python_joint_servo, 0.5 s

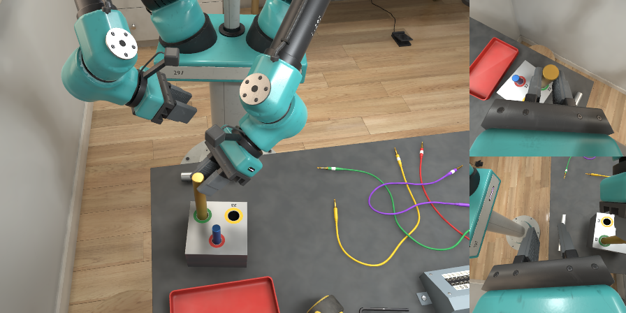R joints -9 34 97 35 64 64, 552 -78 214, -25 74 -63, 95 32 0, 35. L joints -15 46 88 56 24 -98, 705 -30 169, 40 -70 -59, -87 -50 0, 21. Camera 1103 34 732, -63 -1 -77, -2 100 0
right.servo_j([-0.161, 0.601, 1.692, 0.605, 1.125, 1.113])
right.gripper.move(0.035)
left.servo_j([-0.265, 0.798, 1.531, 0.983, 0.416, -1.711])
left.gripper.move(0.021)

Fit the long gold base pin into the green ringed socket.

left.servo_j([-0.255, 0.815, 1.531, 1.019, 0.414, -1.757])
left.gripper.move(0.000)
